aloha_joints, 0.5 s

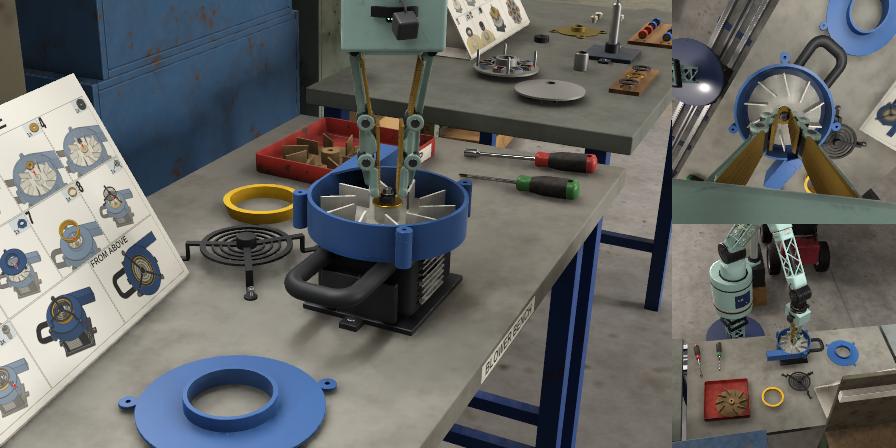R joints 3 32 112 0 36 -92, 721 -41 165, 0 0 -100, 100 -2 0, 20. Torso joints 104. Base. Camera 817 1106 603, -3 -92 -40, -100 3 0
[0.058, 0.558, 1.961, -0.003, 0.626, -1.604, 0.12, 0.104, 0.000, 0.000, 0.000]

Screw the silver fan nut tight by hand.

[0.057, 0.558, 1.962, -0.007, 0.624, -2.414, 0.12, 0.104, 0.000, 0.000, 0.000]
